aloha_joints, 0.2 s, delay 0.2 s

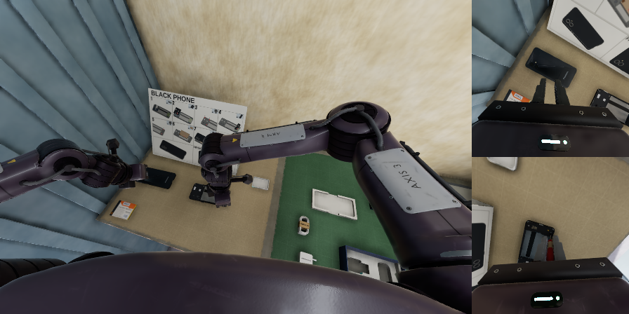R joints 86 -2 -108 91 -72 -5 78, 362 78 906, 0 0 -100, -96 -27 0, 10. L joints 95 96 -114 130 -54 -31 -51, 402 382 970, 44 12 -89, 26 -97 0, 17. Torso joints 809. Base. Head 5 54. Camera 127 9 1511, 58 5 -81, 9 -100 0
[1.664, 1.680, -1.994, 2.263, -0.948, -0.543, -0.895, 0.16, 1.496, -0.038, -1.893, 1.591, -1.252, -0.085, 1.353, 0.10, 0.809, 0.000, 0.000, 0.000, 0.089, 0.942]

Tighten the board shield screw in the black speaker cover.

[1.675, 1.685, -1.982, 2.270, -0.974, -0.534, -0.884, 0.16, 1.495, -0.034, -1.889, 1.588, -1.257, -0.081, 2.238, 0.00, 0.804, 0.000, 0.000, 0.000, 0.091, 0.943]
